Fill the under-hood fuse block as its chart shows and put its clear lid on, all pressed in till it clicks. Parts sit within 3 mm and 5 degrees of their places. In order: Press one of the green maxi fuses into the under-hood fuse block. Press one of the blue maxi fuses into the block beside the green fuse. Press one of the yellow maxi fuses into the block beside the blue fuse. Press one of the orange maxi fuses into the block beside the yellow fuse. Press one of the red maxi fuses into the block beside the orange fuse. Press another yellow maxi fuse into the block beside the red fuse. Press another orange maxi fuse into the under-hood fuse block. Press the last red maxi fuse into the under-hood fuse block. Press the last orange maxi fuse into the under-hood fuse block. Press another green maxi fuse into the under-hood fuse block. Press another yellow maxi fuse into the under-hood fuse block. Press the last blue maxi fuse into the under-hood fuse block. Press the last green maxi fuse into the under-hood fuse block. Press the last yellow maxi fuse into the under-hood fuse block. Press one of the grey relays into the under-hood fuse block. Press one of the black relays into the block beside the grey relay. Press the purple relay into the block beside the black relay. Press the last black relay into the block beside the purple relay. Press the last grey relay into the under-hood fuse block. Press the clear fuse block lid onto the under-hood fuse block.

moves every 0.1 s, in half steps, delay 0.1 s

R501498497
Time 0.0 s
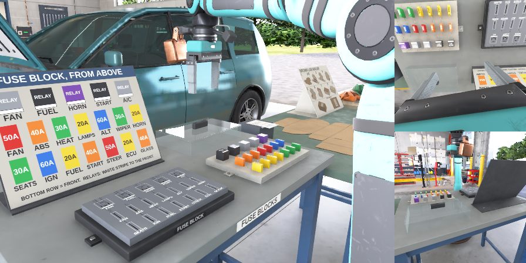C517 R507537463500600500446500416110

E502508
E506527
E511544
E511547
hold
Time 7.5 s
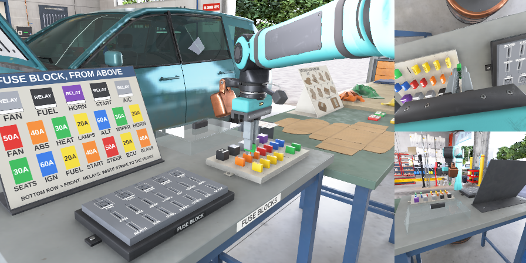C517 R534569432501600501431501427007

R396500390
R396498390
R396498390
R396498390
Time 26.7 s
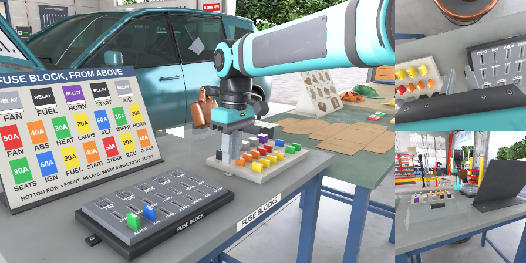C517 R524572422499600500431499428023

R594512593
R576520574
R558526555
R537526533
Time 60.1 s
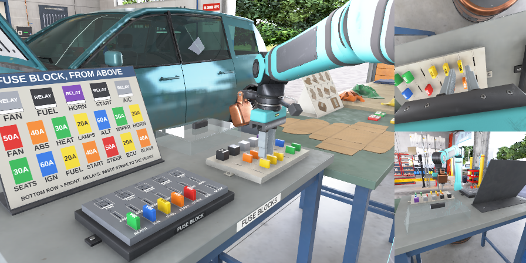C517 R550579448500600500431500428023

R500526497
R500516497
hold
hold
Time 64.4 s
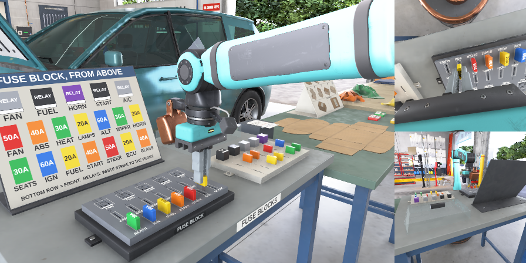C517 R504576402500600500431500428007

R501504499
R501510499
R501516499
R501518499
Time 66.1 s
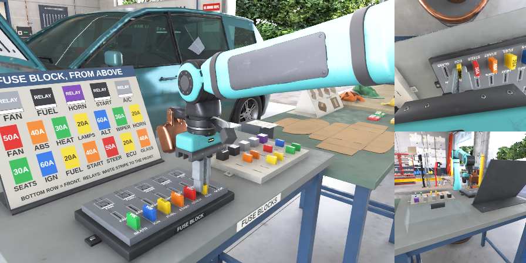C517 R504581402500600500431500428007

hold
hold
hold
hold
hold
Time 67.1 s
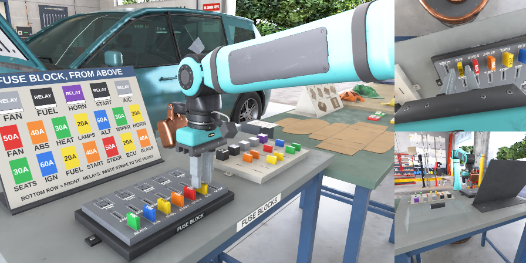C517 R505578403500600500431500428023

R553462582
R567476602
R575488616
R580496622
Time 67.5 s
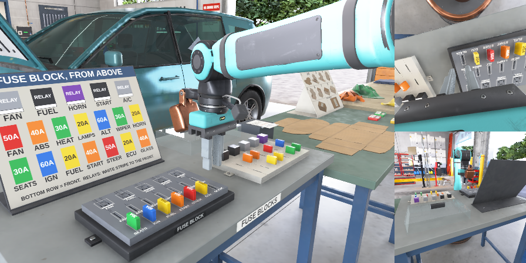C517 R512572414500600500431499428023

R582498624
R583498625
R583500625
R582500624
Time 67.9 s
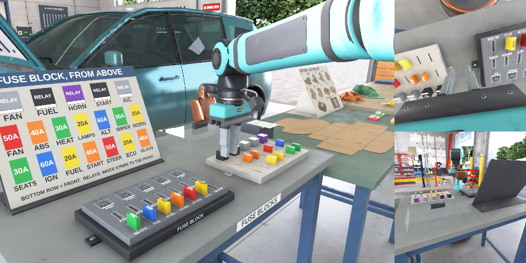C517 R524572433500600499431499428023

R576506615
R570512605
R555520583
R542526562
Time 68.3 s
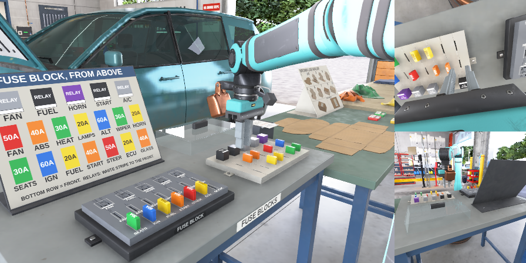C517 R535573451500600499431499428023

R526524539
R515522519
R507514507
hold
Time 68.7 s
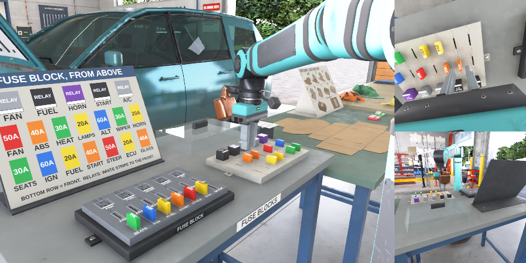C517 R539577457500600500431500428023

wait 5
R500496497
hold
hold
R499514496
R499530496
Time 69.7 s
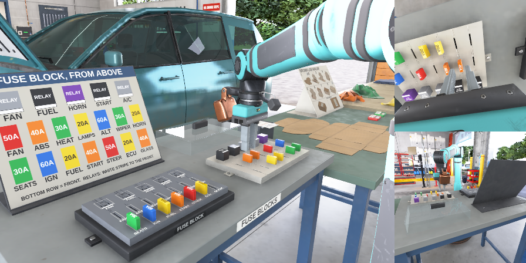C517 R539578458500600500431500428023

R499540496
R500538497
R500528497
R501516499
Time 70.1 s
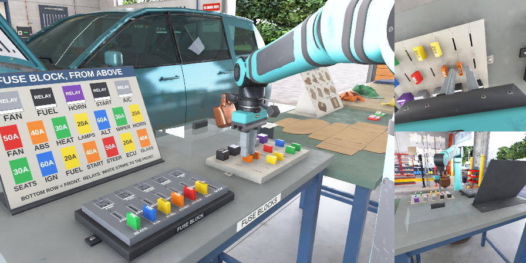C517 R539583457500600500431500428023

hold
hold
hold
R500498497500500500476
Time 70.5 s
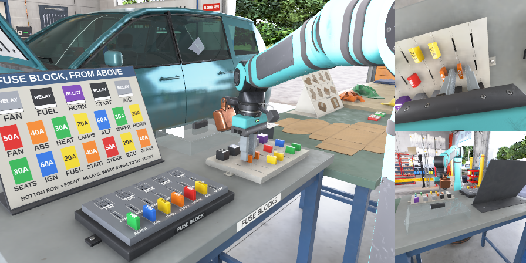C517 R539585458500600500431500428023

hold
hold
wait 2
R500496497
R500486497
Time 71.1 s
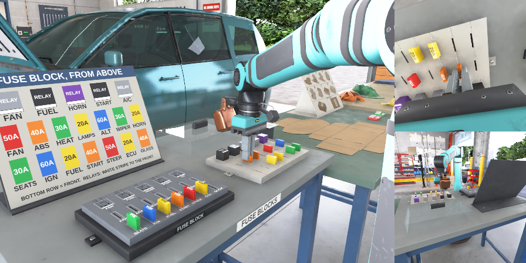C517 R539585457500600500431500428007

R500470497
R499448493
R495426486
R482418464
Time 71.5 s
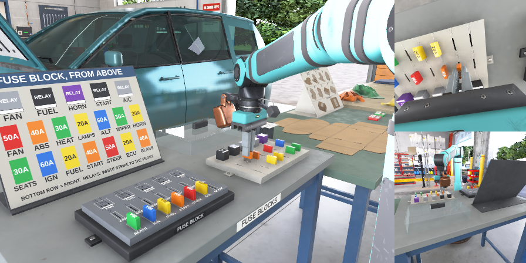C517 R539581457500600500431500428007

R465422434
R446440405
R433464387
R428482375
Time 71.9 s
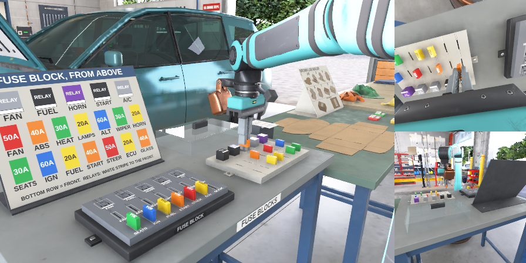C517 R534570448500600500431500428007

R427492374
R427496371
R425498369
R428504375
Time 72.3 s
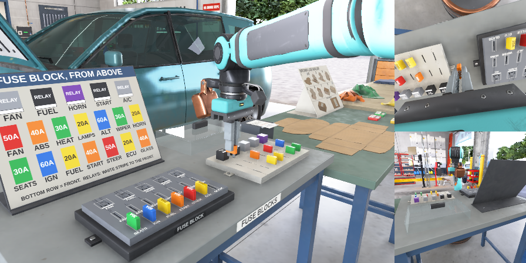C517 R522569429501600500431501428007

R436514387
R449526408
R463536433
R477536456
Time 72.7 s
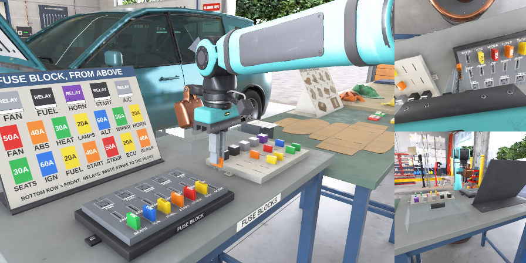C517 R513571413501600500431501427007

R488530476
R495520489
hold
R500504497
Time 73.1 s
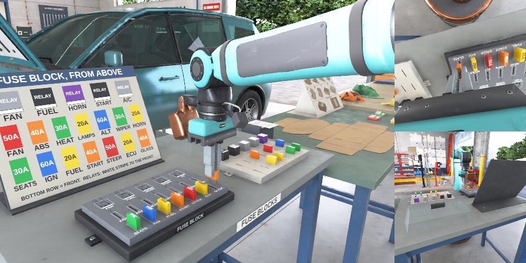C517 R510576409500600500431500428007

hold
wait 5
R503498500
hold
hold
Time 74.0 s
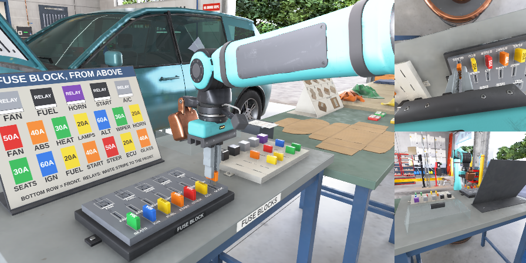C517 R510576408500600500431500428007

R501504499
R500508500
R500514500
R500518500
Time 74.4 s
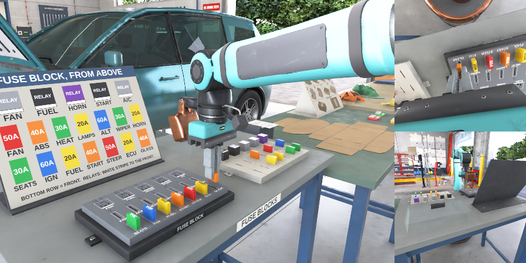C517 R510577409500600500431500428007

R501526499
R501530499
R501534499
R501534499
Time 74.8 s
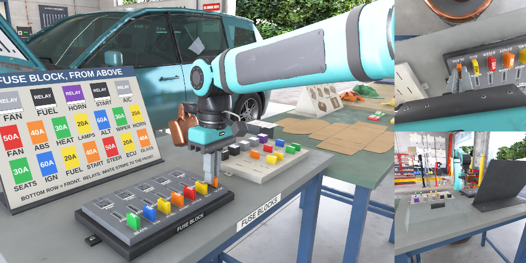C517 R510580409500600500431500428007

R501534499500500500500
R501522499
R501510499
R501496499
R501494499
R501492499
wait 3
R501492499500500500516
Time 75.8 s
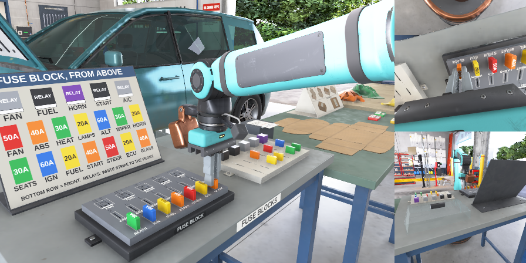C517 R510581409500600500431500428007

hold
hold
hold
hold
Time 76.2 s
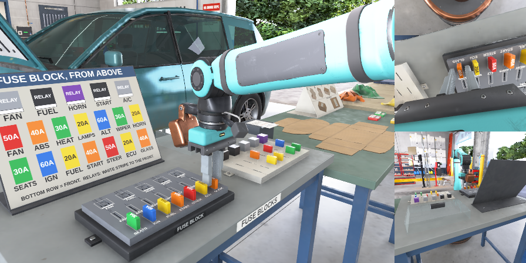C517 R510580409500600500431500428023

hold
R503488500
R503474500
R512458513
R526450533
R545456562
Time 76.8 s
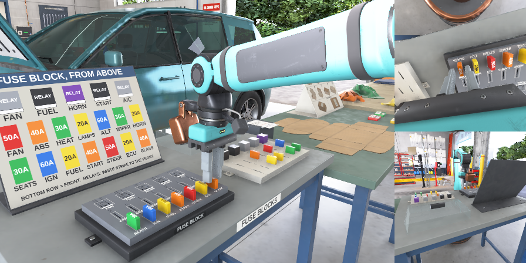C517 R511578409500600500431500428023

R563470586
R574484604
R579492612
R584496614
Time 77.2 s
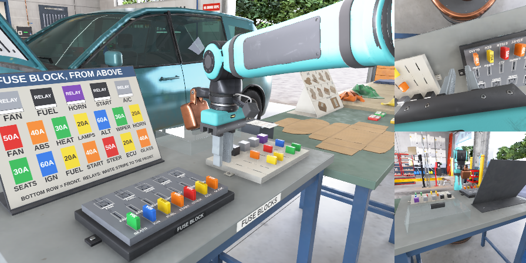C517 R518572420500600500431500428023

R585496615
R585498615
R583498617
R584498617
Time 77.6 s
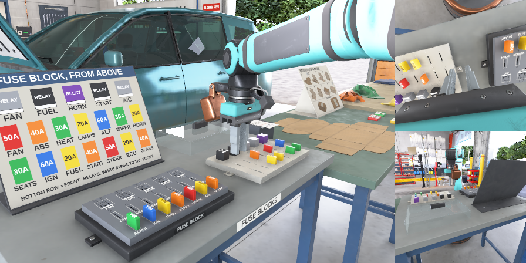C517 R530572438499600500431499428023

R585498615
R585498615
R585500615
R581504611
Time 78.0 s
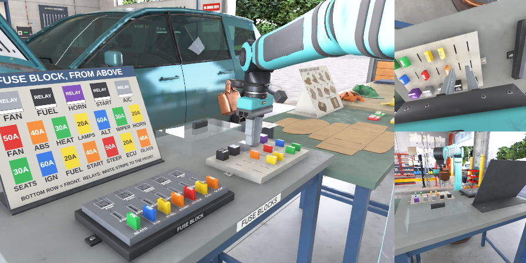C517 R543572456499600500431499428023

R575508602
R563514586
R549522566
R534524545
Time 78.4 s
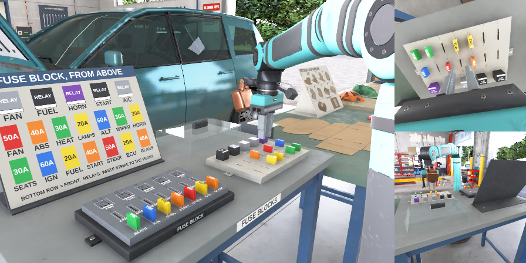C517 R555573472500600500431499428023

R521524525
R510518510
hold
hold
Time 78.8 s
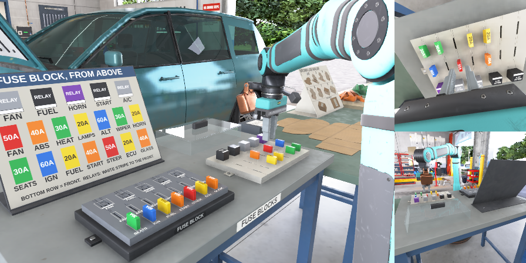C517 R559577478500600500431500428023

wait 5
R500496497
hold
hold
R500514497
R500530497
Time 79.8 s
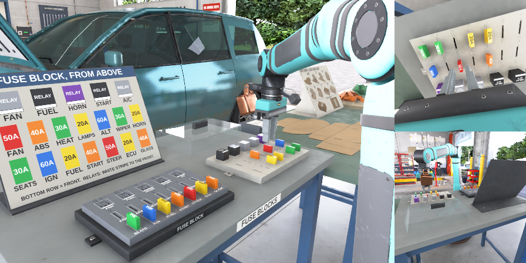C517 R559578478500600500431500428023

R500540497
R500536497
R500526497
R500516497
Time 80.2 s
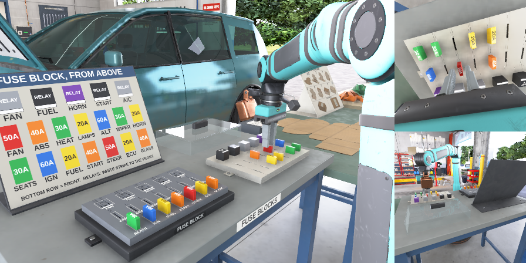C517 R559583478500600500431500428023

hold
hold
hold
R500498497500500500476
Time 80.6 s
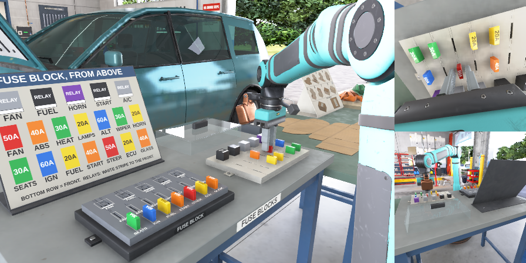C517 R559585478500600500431500428023

hold
hold
hold
R500496497
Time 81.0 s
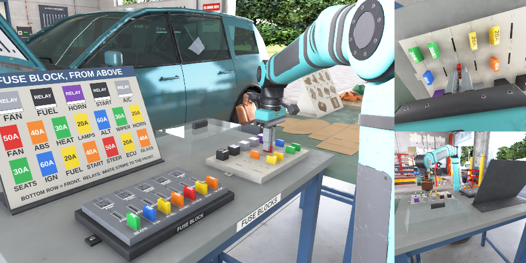C517 R559585478500600500431500428007

R500494497
R500486497
R503470497
R499448493
R493426487
R472416468
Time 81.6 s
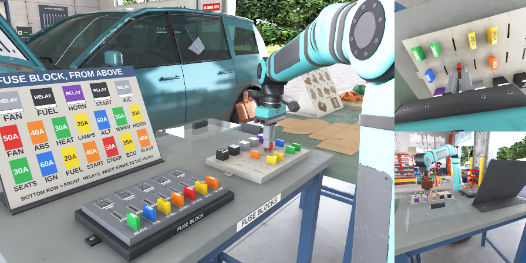C517 R559582478500600500431500428007

R449422444
R426440419
R409464402
R401482393
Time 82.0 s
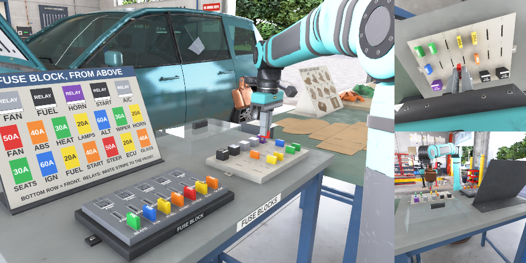C517 R553571472500600500431500428007

R398492390
R398496390
R397498388
R397498388
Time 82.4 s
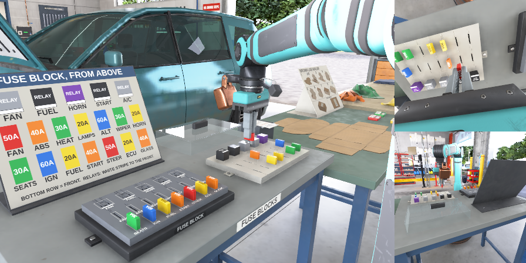C517 R537569456501600500431501428007

R398498387
R398498387
R397498388
R397498389
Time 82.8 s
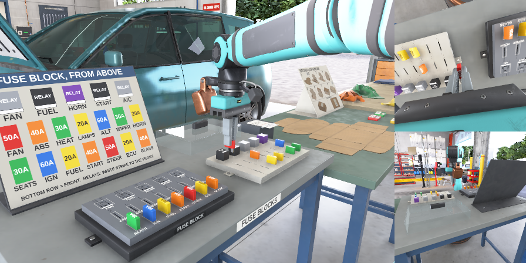C517 R522569439501600500431501428007

R397498389
R397498389
R397498388
R397498388
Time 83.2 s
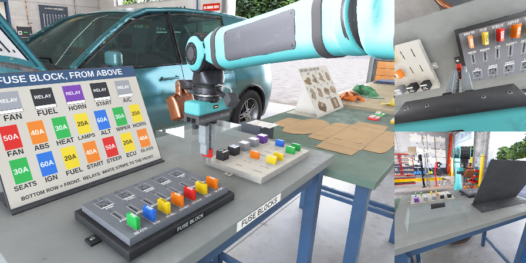C517 R506569423501600500431501428007

R397498388
R397498388
R397498388
R397498389
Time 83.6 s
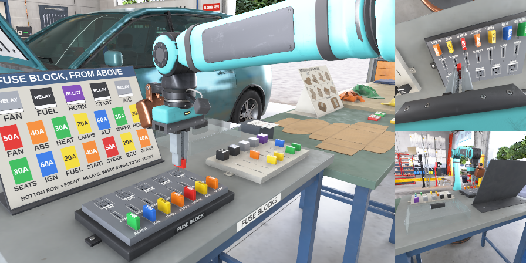C517 R490569406501600500431501428007

R397500389
R402504394
R409514404
R426524422
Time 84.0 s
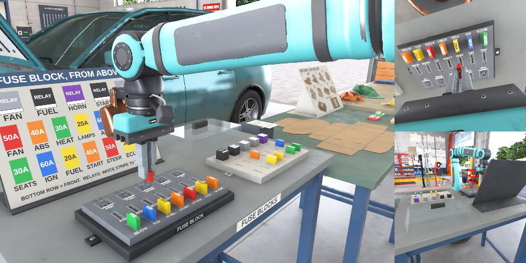C517 R475569389501600501431501428007

R446534443
R466536464
R482530481
R493520490
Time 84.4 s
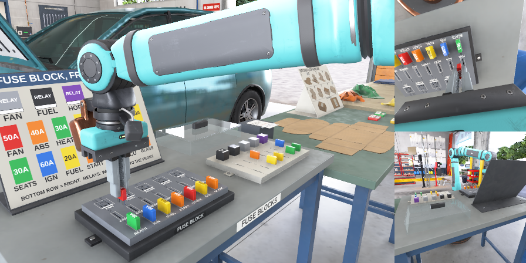C517 R465573379500600500431500428007

R499510496
R500504497
hold
hold
